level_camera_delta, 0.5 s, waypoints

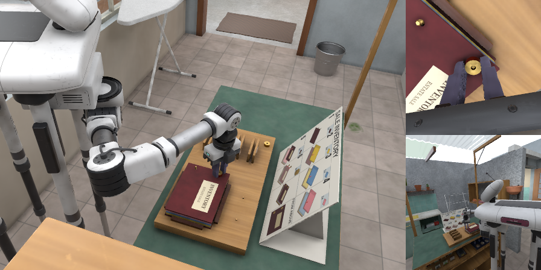R 100 830 796, -1 100 0, 80 0 60, 21. Camera 916, 4 65 76, 100 -6 0

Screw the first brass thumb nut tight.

R500500500498635500491
